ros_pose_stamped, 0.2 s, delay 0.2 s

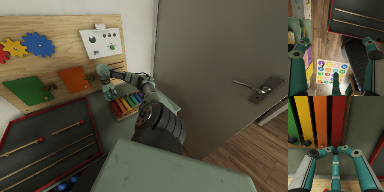R 444 -546 76, 0 0 -100, 92 39 0, 9, tips 0 -13 146, 10 5 146, -11 5 146. L 577 117 291, 0 0 -100, 0 -100 0, 142, tips 0 82 147, 71 -41 147, -71 -41 147. Base. Head -75 41. Camera 48 -83 591, 20 -72 -66, -96 -27 0
right_pose: {position: {x: 0.4438, y: -0.5461, z: 0.0759}, orientation: {x: 0.551, y: 0.834, z: 0.001, w: 0.000}}
right_gripper: {position: 0.0086}
right_thumb: {thumb_x: 0.0000, thumb_y: -0.0131, thumb_z: 0.1459}
right_index: {index_x: 0.0099, index_y: 0.0051, index_z: 0.1458}
right_middle: {middle_x: -0.0115, middle_y: 0.0054, middle_z: 0.1460}
left_pose: {position: {x: 0.5775, y: 0.1168, z: 0.2908}, orientation: {x: -1.000, y: 0.000, z: 0.001, w: 0.001}}
left_gripper: {position: 0.1421}
left_thumb: {thumb_x: 0.0000, thumb_y: 0.0820, thumb_z: 0.1466}
left_index: {index_x: 0.0711, index_y: -0.0410, index_z: 0.1465}
left_middle: {middle_x: -0.0711, middle_y: -0.0410, middle_z: 0.1465}
base: {forward: 0.0000, left: 0.0000, turn_left: 0.000}
head: {pan: -1.301, tilt: 0.723}

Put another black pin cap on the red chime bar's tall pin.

right_pose: {position: {x: 0.4440, y: -0.5463, z: 0.0651}, orientation: {x: 0.551, y: 0.834, z: 0.001, w: 0.000}}
right_gripper: {position: 0.0000}
right_thumb: {thumb_x: -0.0010, thumb_y: 0.0040, thumb_z: 0.1361}
right_index: {index_x: -0.0043, index_y: -0.0066, index_z: 0.1357}
right_middle: {middle_x: 0.0053, middle_y: -0.0073, middle_z: 0.1345}
left_pose: {position: {x: 0.5775, y: 0.1167, z: 0.2908}, orientation: {x: -1.000, y: 0.000, z: 0.001, w: 0.002}}
base: {forward: 0.0001, left: 0.0000, turn_left: 0.000}
head: {pan: -1.299, tilt: 0.724}
